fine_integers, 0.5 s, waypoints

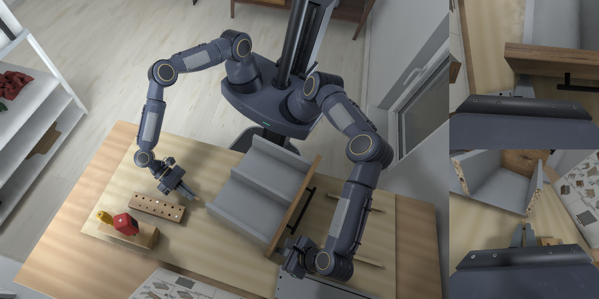R 622 19 54, -6 90 -44, 89 25 38, 6. L 596 384 80, 4 -51 -86, -100 -9 0, 0. Base. Camera 813 342 988, -39 -32 -86, -61 79 -2
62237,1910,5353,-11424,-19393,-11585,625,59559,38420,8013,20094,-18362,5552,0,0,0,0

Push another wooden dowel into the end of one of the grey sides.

62466,4958,4667,-12654,-16630,-12160,0,59573,38403,7970,20098,-18371,5565,0,11,-1,4
